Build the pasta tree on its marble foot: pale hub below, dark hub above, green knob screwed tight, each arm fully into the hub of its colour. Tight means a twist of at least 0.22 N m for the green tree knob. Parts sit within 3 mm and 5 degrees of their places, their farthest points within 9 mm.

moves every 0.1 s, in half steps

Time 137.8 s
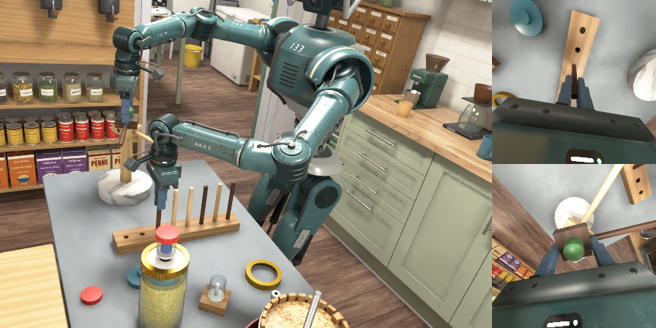C527 R430615519500600500512500401059e470553583 L465650467500600500452500588011e537594445

L500458500
L499452501499500504500
L496454504499500510500
L493466516499498521500
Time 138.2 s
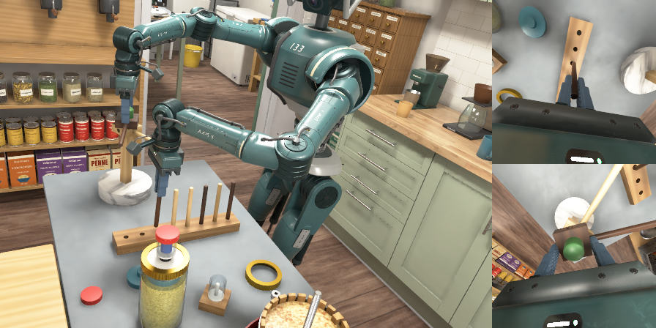C527 R430615519500600500512500401059e470553583 L464639468494600499452498588011e538590443

L490480527497498531500
L494488542496498535500
L501490552493496535500
L510490558491496534500
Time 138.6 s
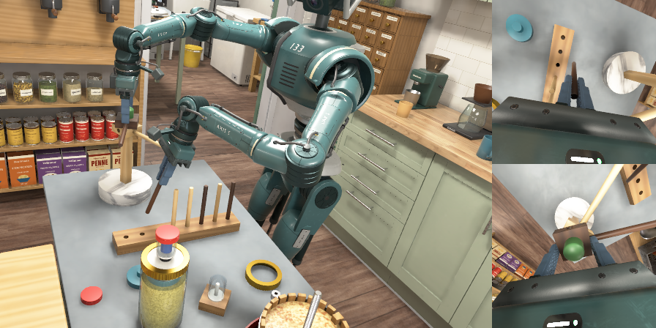C527 R430615519500600500512500401059e470553583 L464637478467594494452489587011e544592440

R500496500 L515490558491496534500
L521490555491496534500
L523490551491496534500
L517492545493496535500
